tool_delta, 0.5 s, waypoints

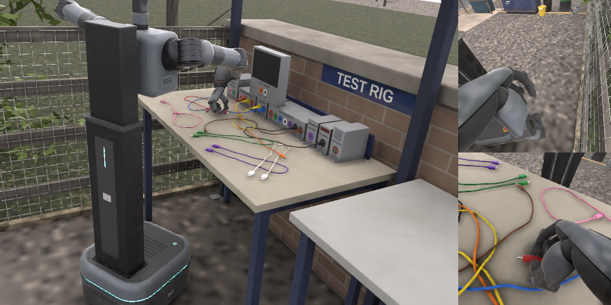R 17 715 2071, 44 88 -18, -72 22 -66, 0, tips 17 33 108, 25 55 109, 6 44 71, -13 40 63. L -585 576 2172, -37 88 29, 36 -15 92, 18, tips 17 -22 108, 26 -71 109, 6 -44 74, -13 -41 66. Base. Camera 1568, 3 41 91, 100 -7 0

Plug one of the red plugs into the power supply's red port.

R508496484500500500500t501505498i500496498m500500495r500501495 L500500500500500500501t500500500i500500500m500500500r500500499 B500500500
